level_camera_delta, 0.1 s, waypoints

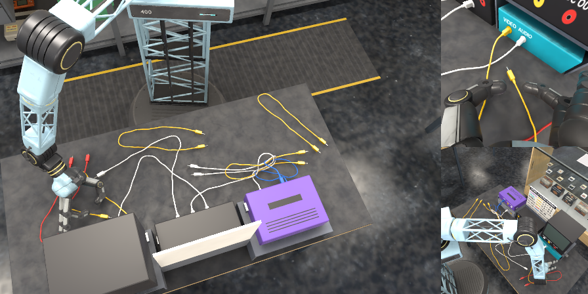R -378 1328 341, 54 66 -53, -60 -13 -79, 28, tips 0 -27 158, 30 124 158, 0 25 160, -30 123 158. Base. Camera 1374, 5 91 41, 100 -6 0

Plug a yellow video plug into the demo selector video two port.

R505508497496500497500t500499501i500500500m500501500r500502499 B500500500
